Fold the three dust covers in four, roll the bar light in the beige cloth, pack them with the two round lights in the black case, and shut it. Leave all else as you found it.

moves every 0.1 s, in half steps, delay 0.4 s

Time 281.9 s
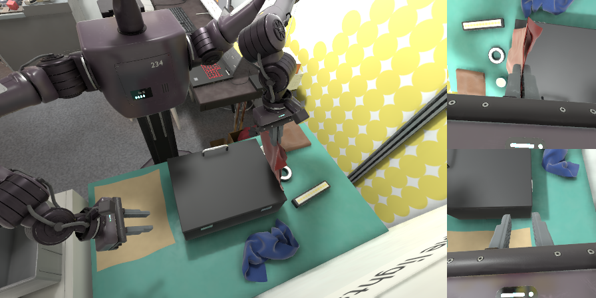C555 R458653297565571526537500407030e349594323 L544626346521597486408515465003e545554428

L461524489501500496500
L463524490501500496500
L464526488501500496500
L464526488501500496500
L466526490
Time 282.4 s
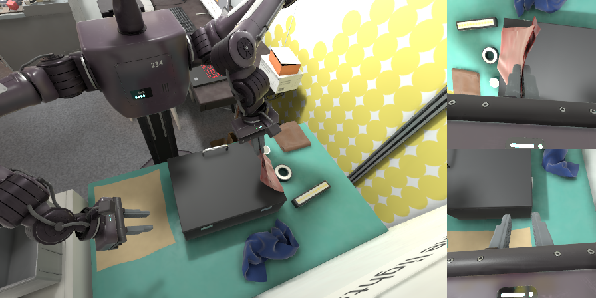C555 R458653297565571526537500407030e349594323 L531632341527595488409522465003e539551416

L467528491499500501500
L467530491499500504500
L469532490e488508469
L469534490497500503500
L470536491497500503500
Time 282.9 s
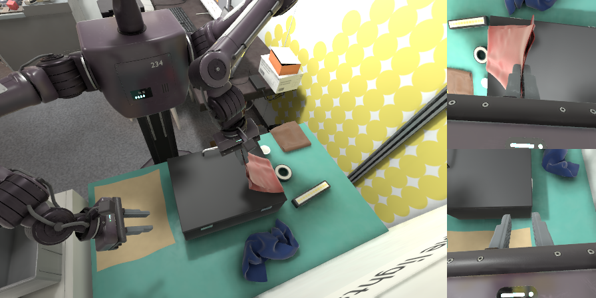C555 R458653297565571526537500407030e349594323 L522639337531595490410525465003e535552407

L471536492499502504500
L477528495
L486520498499500501500
L493510502
L499502501
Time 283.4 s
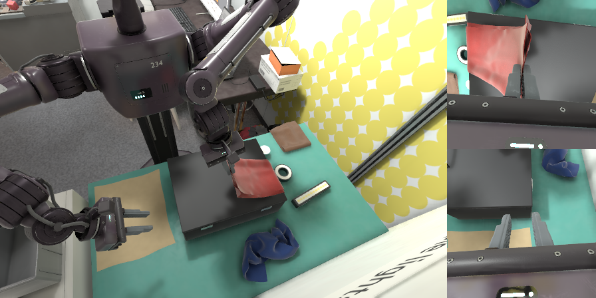C555 R458653297565571526537500407030e349594323 L513649334528595489409522464003e533555399

hold
hold
hold
hold
L502498504
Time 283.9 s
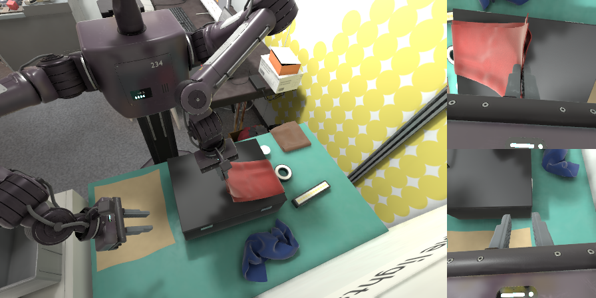C555 R458653297565571526537500407030e349594323 L509654332526596488409521465003e532557395

L504500504
L504500504
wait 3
L496500502499500501500
L490502499
L484502496499500504500
L477504495497500506500
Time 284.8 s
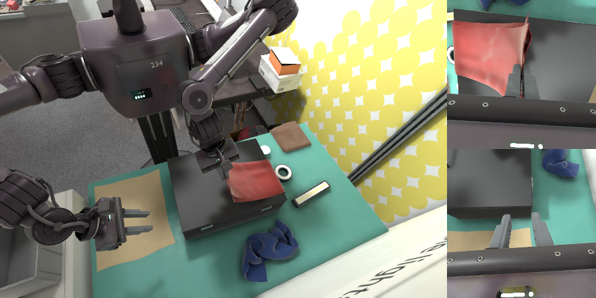C555 R458653297565571526537500407030e349594323 L510654332526596488409521465003e533557395

L477506495496500507500
L477506495496500507500
L479504494496500507500
L479504494497500506500e505518486
L481504496499500504500e508520486
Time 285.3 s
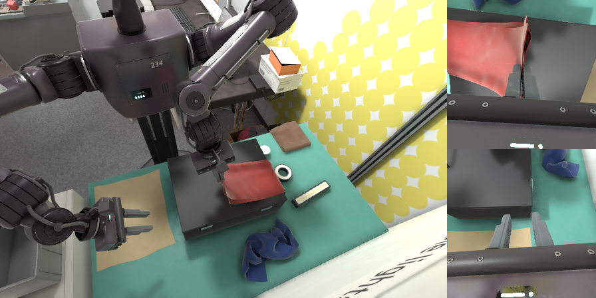C555 R458653297565571526537500407030e349594323 L506655331523596487408517464003e532558394

L489502498499500504500e508518488
L494500500
hold
hold
hold
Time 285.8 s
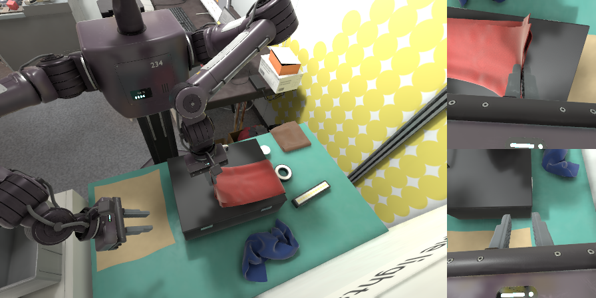C555 R458653297565571526537500407030e349594323 L500657329518597484407511464003e534562391

hold
hold
hold
hold
hold
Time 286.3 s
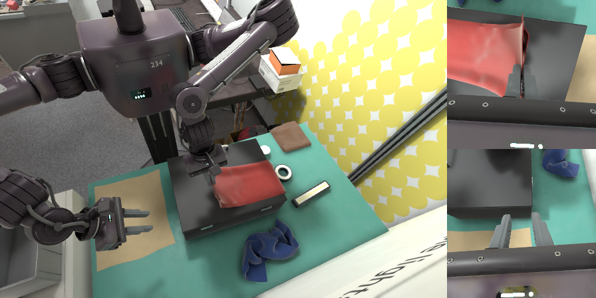C555 R458653297565571526537500407030e349594323 L500657328517597484407511464003e535563391

hold
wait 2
L493500499499498501500e501514490
L484500496e505524483
L481502496500500503500e504526481
L483502495499500504500e505522486
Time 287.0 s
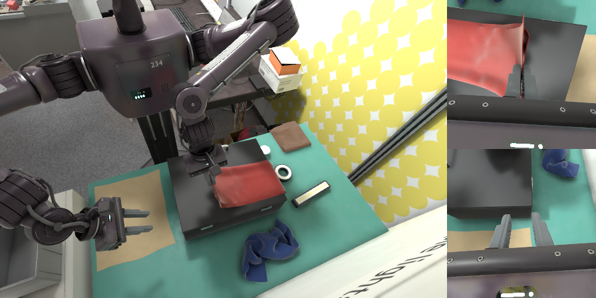C555 R458653297565571526537500407030e349594323 L500657328517597484407511464003e534563391

L489500498497500506500e513518495
L500496503496500507500
L517492511496500510500
L534488516495500511500
L545488520495500514500
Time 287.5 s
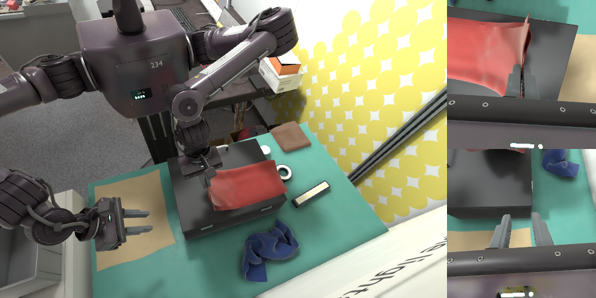C555 R458653297565571526537500407030e349594323 L495657327515598484407508463003e535567388

L550488522496500513500
L550490522495500511500
L546492521495500514500e542518564
L543496518493500516500e539522564
L542496517492500517500e537530565
